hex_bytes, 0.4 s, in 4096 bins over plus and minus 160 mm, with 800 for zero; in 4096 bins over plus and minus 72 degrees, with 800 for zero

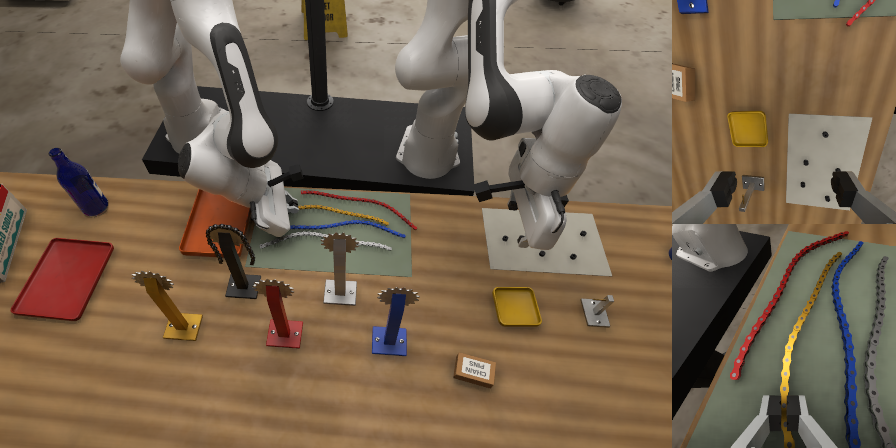R -117 839 658, 70 70 13, 18 0 -98, 4. L 337 687 495, -11 99 -10, 6 10 99, 80. Camera 857, -1 81 58, 100 2 0

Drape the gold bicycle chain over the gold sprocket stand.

8637FD79F7F8806802F48800800800800800800000
